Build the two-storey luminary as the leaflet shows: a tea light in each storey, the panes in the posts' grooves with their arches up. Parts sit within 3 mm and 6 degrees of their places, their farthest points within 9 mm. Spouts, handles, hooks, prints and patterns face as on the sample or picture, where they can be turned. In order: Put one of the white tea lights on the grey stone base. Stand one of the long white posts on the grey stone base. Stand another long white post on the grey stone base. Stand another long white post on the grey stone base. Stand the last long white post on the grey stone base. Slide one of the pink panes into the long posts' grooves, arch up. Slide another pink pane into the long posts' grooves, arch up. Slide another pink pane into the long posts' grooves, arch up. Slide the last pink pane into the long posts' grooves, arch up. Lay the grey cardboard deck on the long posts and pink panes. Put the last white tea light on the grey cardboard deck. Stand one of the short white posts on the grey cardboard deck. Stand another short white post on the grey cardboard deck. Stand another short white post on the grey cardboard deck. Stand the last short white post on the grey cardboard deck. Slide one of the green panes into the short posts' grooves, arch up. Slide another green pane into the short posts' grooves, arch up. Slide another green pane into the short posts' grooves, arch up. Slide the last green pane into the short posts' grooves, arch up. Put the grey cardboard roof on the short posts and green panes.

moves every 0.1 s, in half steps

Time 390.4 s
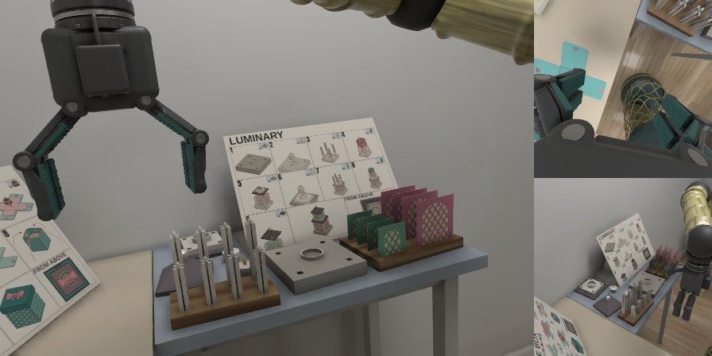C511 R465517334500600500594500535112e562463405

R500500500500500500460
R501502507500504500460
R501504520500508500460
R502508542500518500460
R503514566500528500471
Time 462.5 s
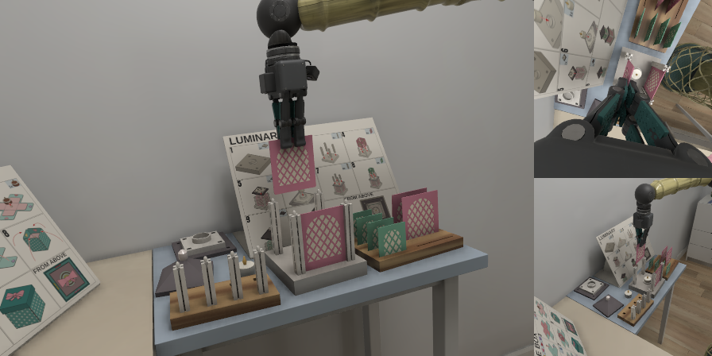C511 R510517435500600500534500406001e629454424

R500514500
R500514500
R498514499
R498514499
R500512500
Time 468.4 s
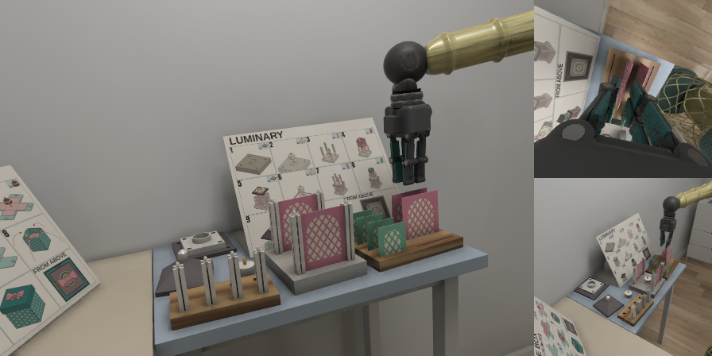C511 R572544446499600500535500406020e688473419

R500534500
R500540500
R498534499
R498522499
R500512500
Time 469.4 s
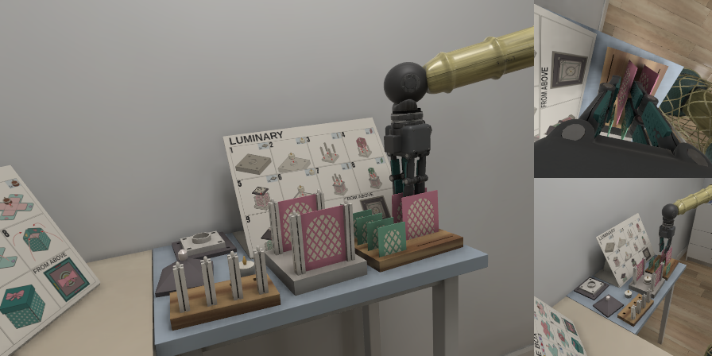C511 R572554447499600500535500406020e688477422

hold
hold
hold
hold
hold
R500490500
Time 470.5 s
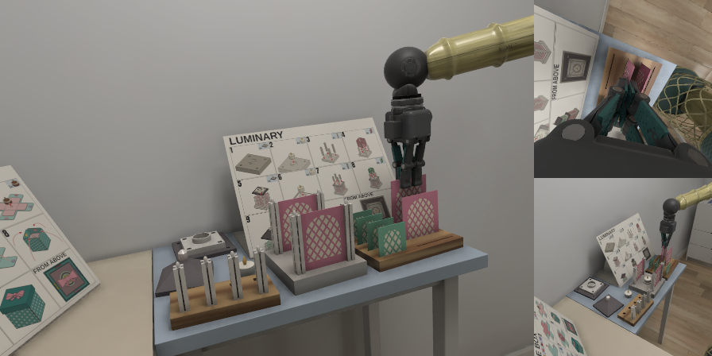C511 R572545446499600500535500406001e688474420

R493434497
R487432495500498500500
R478448491500484500500
R472464489500470500500
R469478487498466499500
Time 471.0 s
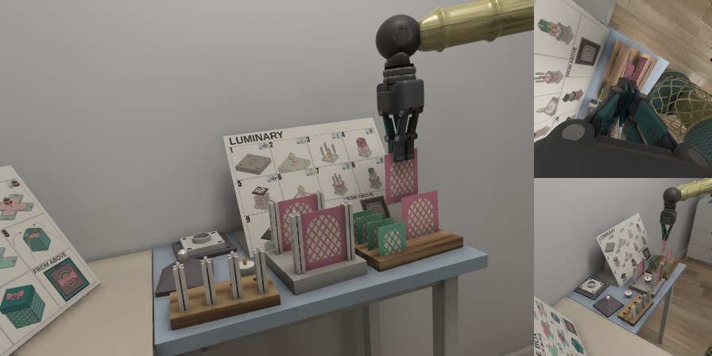C511 R567531444499600500549500413001e685468419

R465482486500464500500
R463484485500462500500
R464484483500462500500
R464484483500464500500
R465484486500464500500
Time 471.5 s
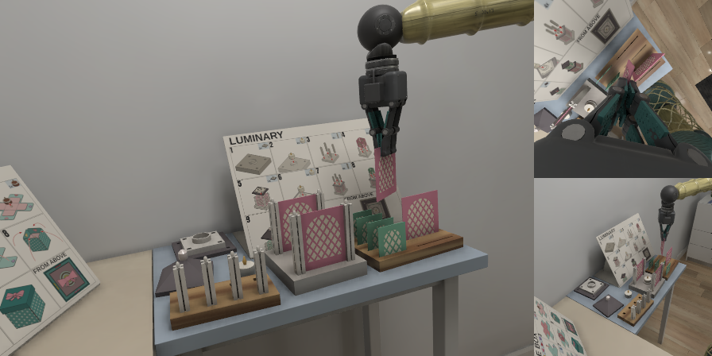C511 R557526440500600500576500435001e676466421

R465484486500464500500e471504514
R463486485500464500500
R463486485500464500500
R464484483500462500500
R464484483499462502500
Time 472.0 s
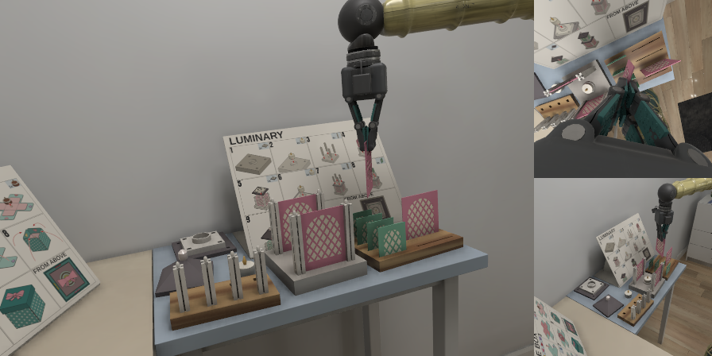C511 R547522436500600500594500466001e667466425

R463486485499464502500
R463484485500464500500
R464484483500464500500
R464484483502464501500
R465484486502464501500
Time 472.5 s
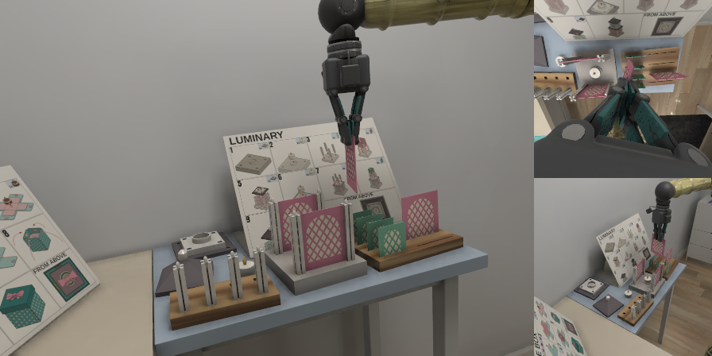C511 R537518431499600500600501501001e658465427

R465486486500464500500
R463486485500464500500
R464488483500464500500
R466492484500466500500
R477504488500478500500
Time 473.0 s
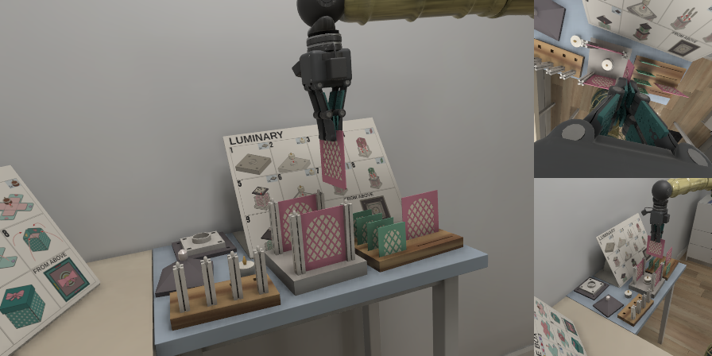C511 R528515427500600500594500533001e648465428

R487516495
hold
R498504499
hold
hold
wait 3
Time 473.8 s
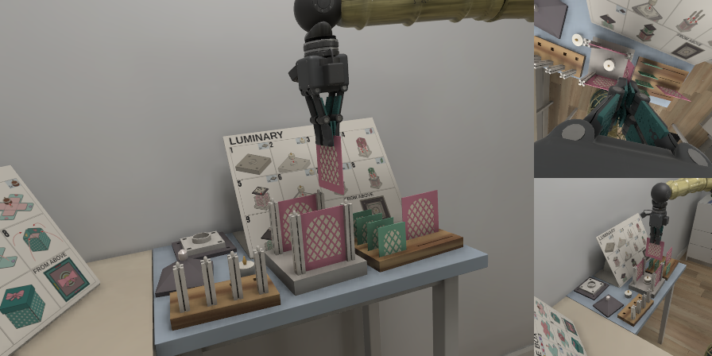C511 R527517427500600500594500534001e647466429

R500506500
R499514502
R499516502
R498516499
R499516497
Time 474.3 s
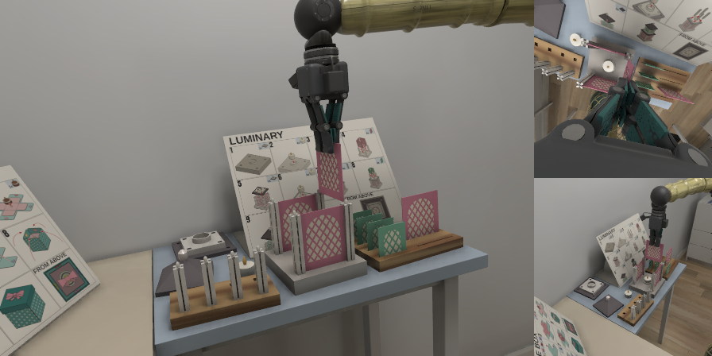C511 R527521427500600500594500534001e646467430

R501514498
R500510500
R500508500
hold
hold
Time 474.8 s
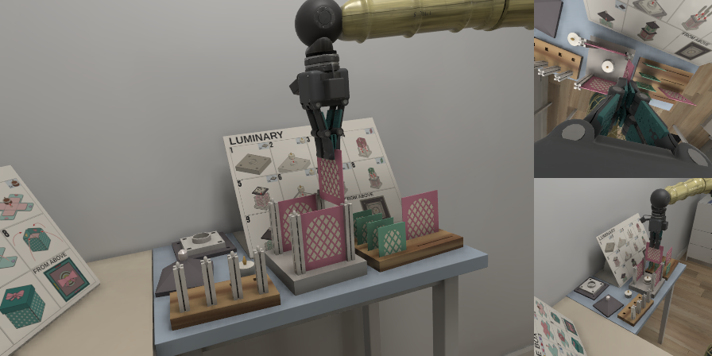C511 R527523427500600500594500534001e647468430

hold
hold
R498512499
R500526500
R500544500
R500558500
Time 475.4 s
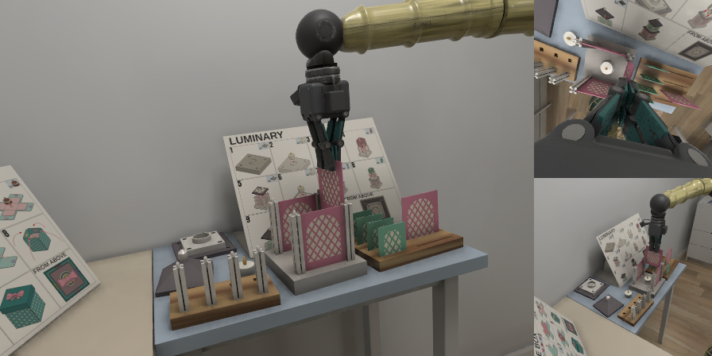C511 R527530427500600500594500534001e647470431

R500566500
R498564499
R499558497e499534513
R501548498
R500536500
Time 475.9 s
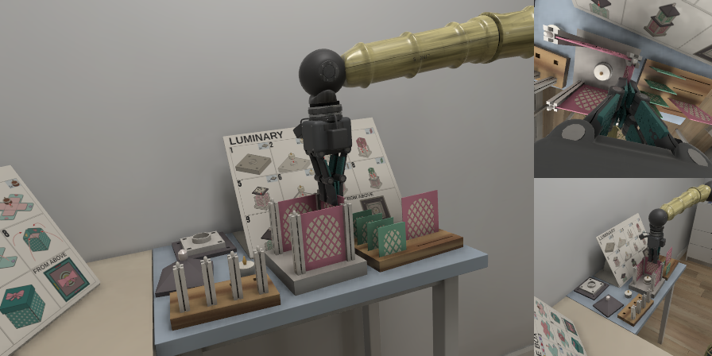C511 R527546427500600500594500534001e646479434

R500522500
R500512500
R500504500
hold
hold
R498502499500500500510
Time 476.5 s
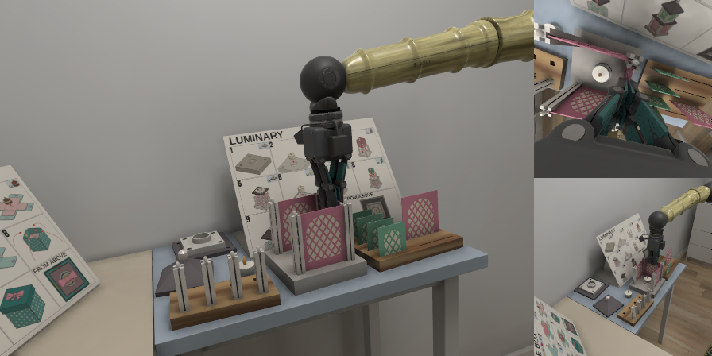C511 R527548427500600500594500534001e646480435

hold
R500500500
hold
hold
hold
R500488500
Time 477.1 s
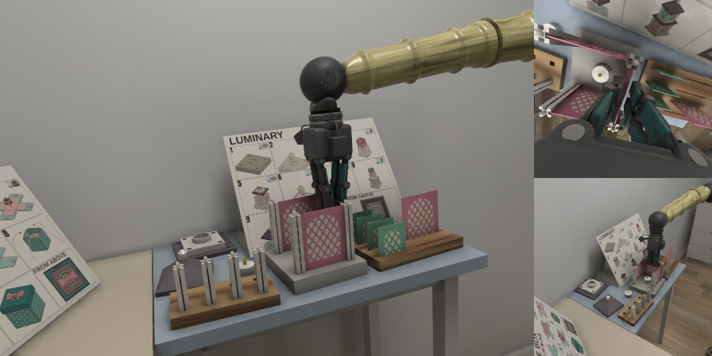C511 R527549427500600500594500534016e646480435

R501474498
R504462500500502500500
R512458503500508500504
R526472506500520500500
R536490508500530500500
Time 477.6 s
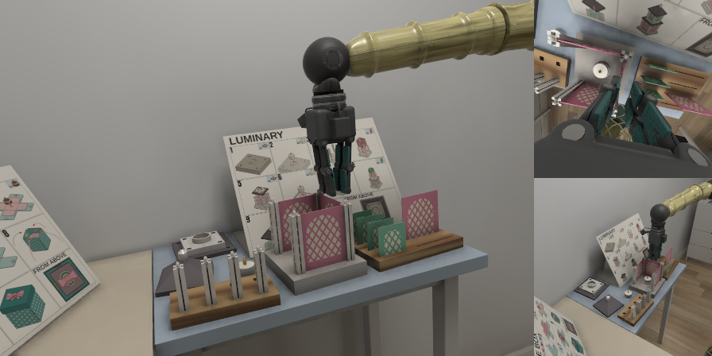C511 R530540428499600500596501527020e650476433

R537498509500536500500
R537498509498536499500
R536500506498536499500
R537500509500536500500
R537500509501536498500
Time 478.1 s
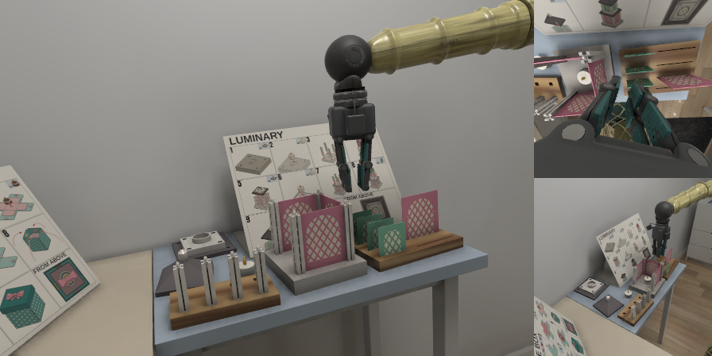C511 R540540430499600500600501493020e660474430

R536498506501536498500
R536500506500536500500
R537500509500536500500
R537500509500534500500
R536500508500534500500e536504491
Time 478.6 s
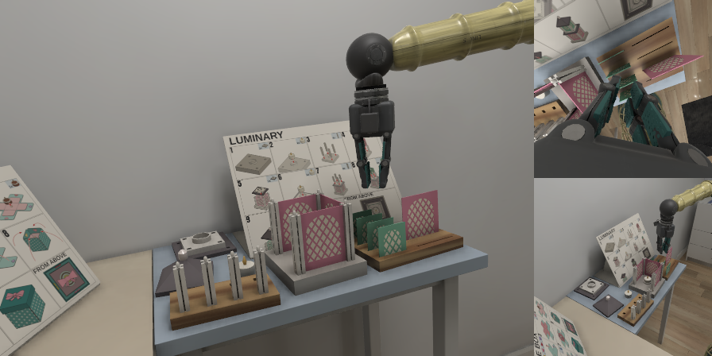C511 R551540433499600500591501459020e670472427

R536498506500536500500
R538498507498536499500
R538500507498536499500
R537500509501536498500
R537500509501536498500
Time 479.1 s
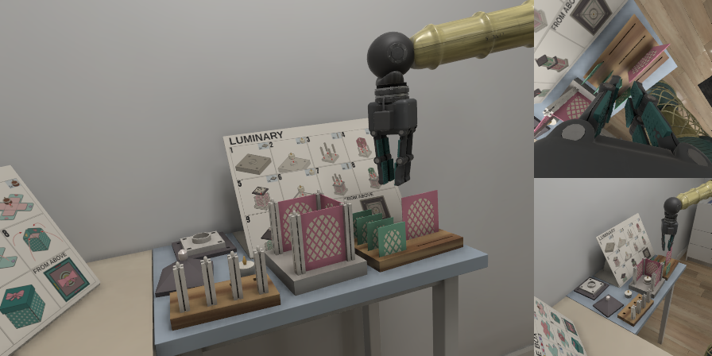C511 R561540435499600500572500430020e681472423

R536498508500536500500
R536500506500534500500
R538500507500536500500
R537502509500536500500
R534508507501532498500
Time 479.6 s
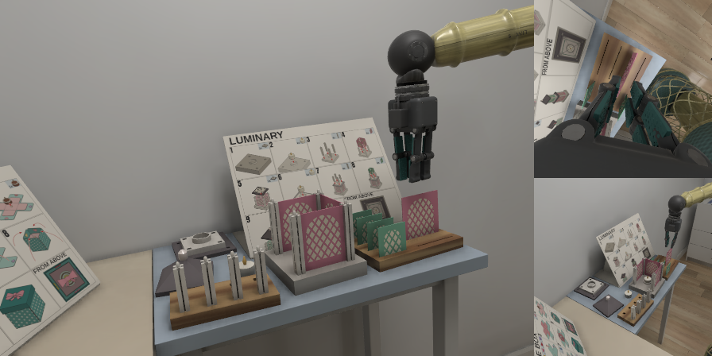C511 R572540437499600500543501410020e690473418

R522516505501520498500
R510520502
R504514502
hold
hold
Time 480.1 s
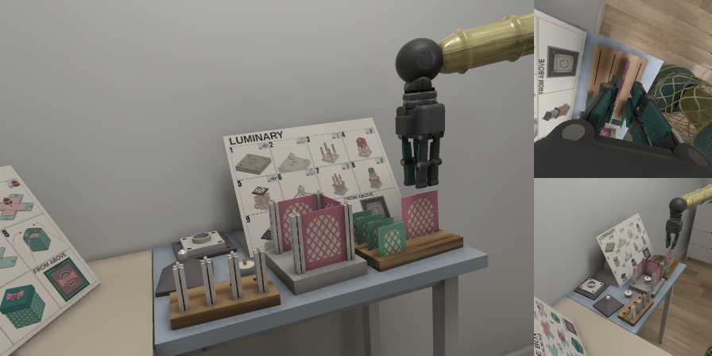C511 R575544438499600500535501406020e693474417

R499498497
hold
hold
hold
R498508499
R498520499
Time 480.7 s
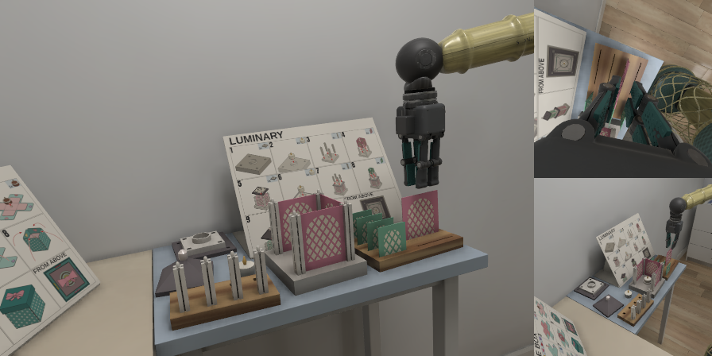C511 R575544438499600500535501406020e693474418

R498532499e499520508
R499540497
R498534499
R498522499
R499510497
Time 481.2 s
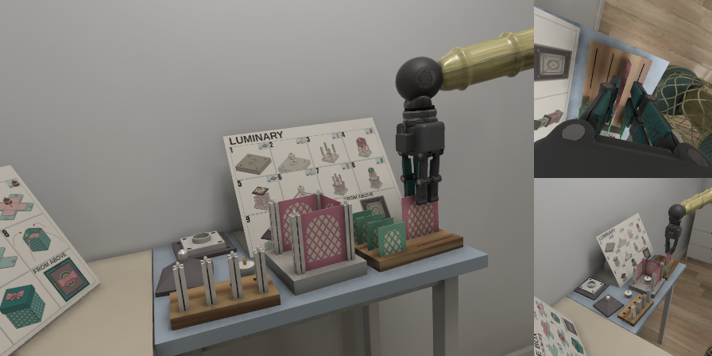C511 R575553438499600500535500406020e692478419

R501504498
hold
hold
R498500499500500500480
hold
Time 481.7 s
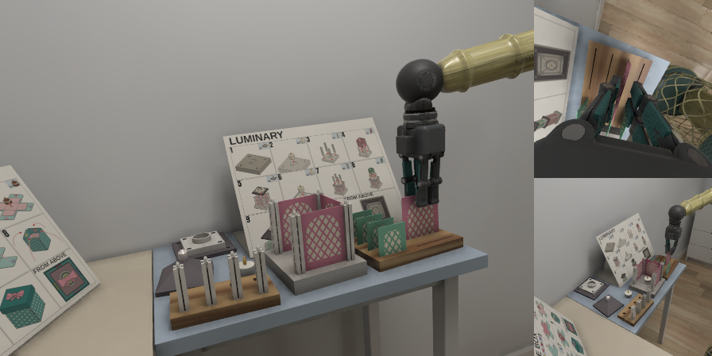C511 R575554438499600500535501406020e692478419

hold
hold
R500498500
hold
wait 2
R500492500
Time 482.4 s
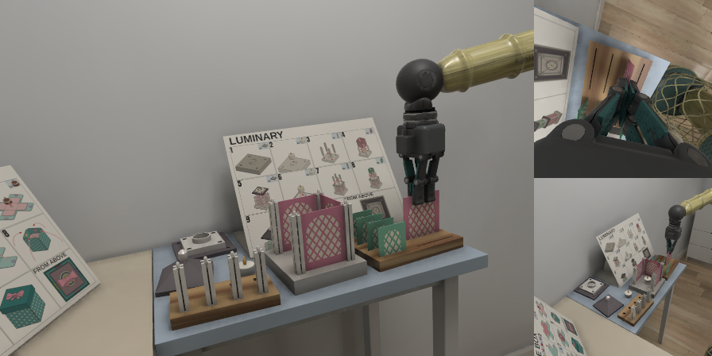C511 R575553438499600500535500406001e692478419

R500482500
R501476498
R501472498
R500458500
R500440500
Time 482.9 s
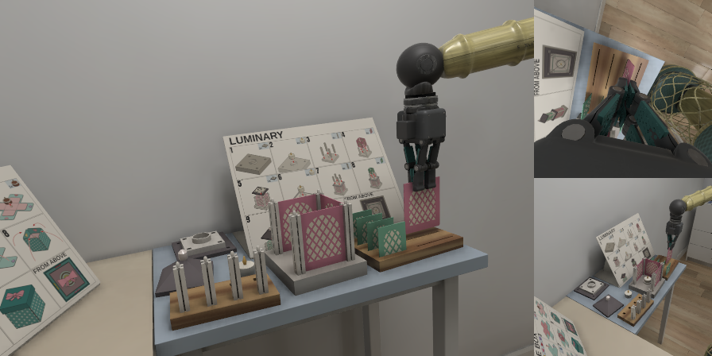C511 R576544438499600500535501406001e693475418

R498418499
R496404498
R486406497
R476416495498498499500e477468497
R463440491498486499500
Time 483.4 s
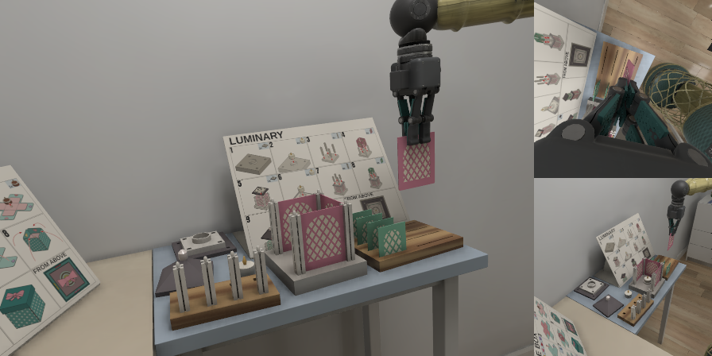C511 R572520437499600500537500407001e691466414

R453462487500470500500
R445482486500464500500
R441492485500464500500
R441496485500464500500
R442496483500462500500
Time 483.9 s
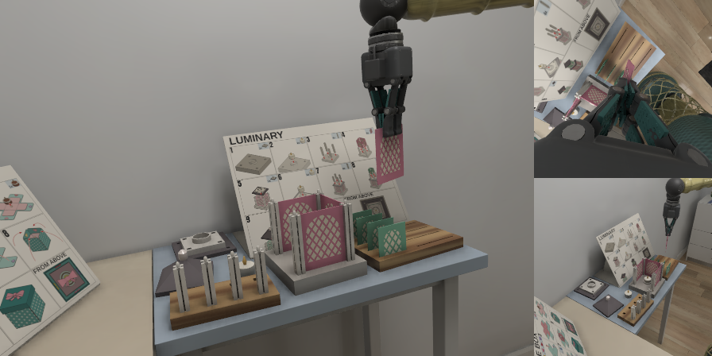C511 R557516433500600500566500425001e677462419

R442496483502462501500
R441496485501464503500
R441498485499464502500
R442498483500462500500
R442496483500462500500
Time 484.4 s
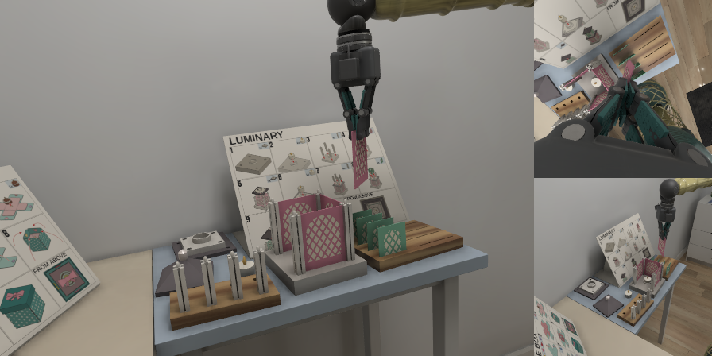C511 R541515428500600500588500453001e662461423

R441496485500464500500
R441496485499464502500e444510516
R443496485499464502500
R444498484500464500500
R442496483502464501500
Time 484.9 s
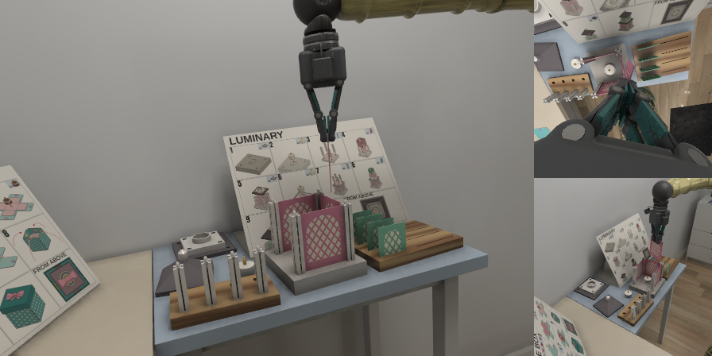C511 R525514424500600500599500487001e646462427

R440496482502462501500
R441496485500462500500
R443498485500464500500
R443498485499464502500
R444500484499464502500
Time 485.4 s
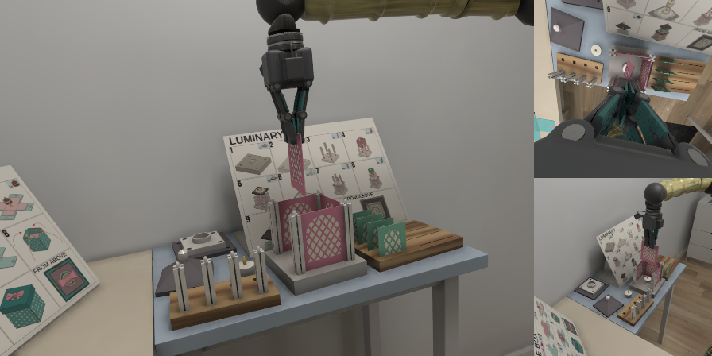C511 R509513420500600499597500522001e630464429

R448504485500468500500
R465512490502480501500
R483520493
R496514498
hold
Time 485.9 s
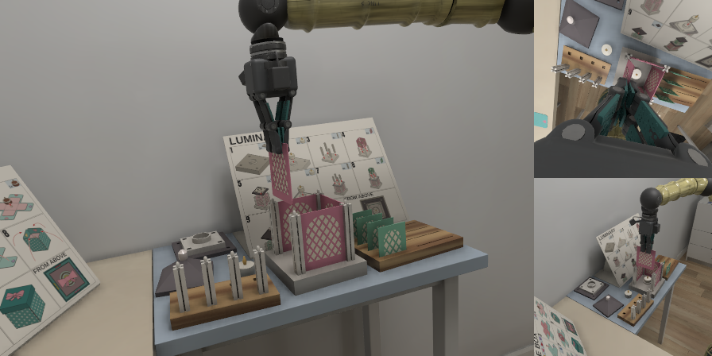C511 R503517419499600500594500534001e622466429

hold
hold
hold
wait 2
R501506498
R501514498
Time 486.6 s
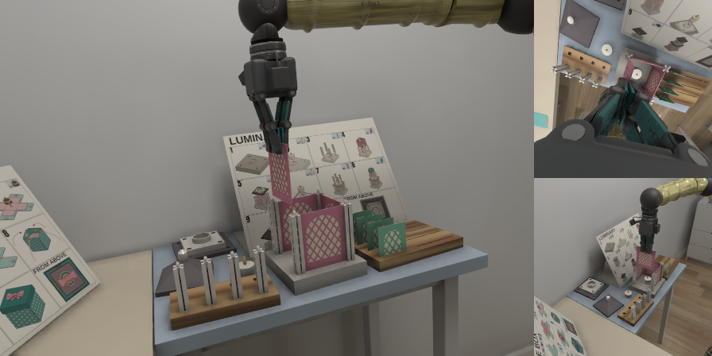C511 R503517418499600500594500534001e622466430

R500516500
R498514499
R499514497
R501516498
R500512500
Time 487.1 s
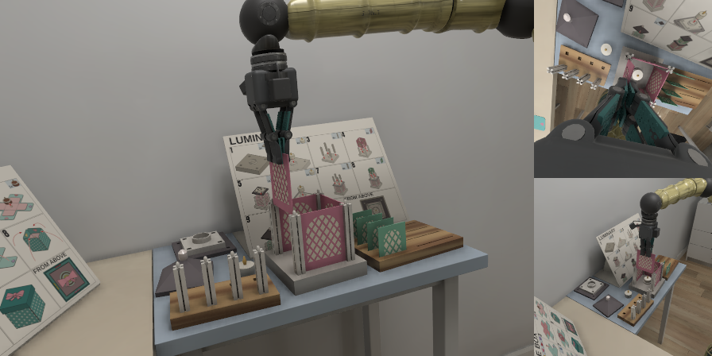C511 R502522418499600500594500534001e622468430

R500508500
R500504500
hold
hold
R500512500
